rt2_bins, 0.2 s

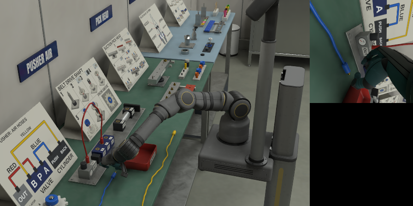R 492 351 44, 4 -54 -84, 100 6 1, 15, tips 14 20 91, 14 59 92, 5 36 62. Camera -166 1662 1058, 30 -84 -44, -94 -33 -2

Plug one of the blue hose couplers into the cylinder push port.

0 128 128 125 127 129 128 206 128 128 128 128 128 128 128 128 128
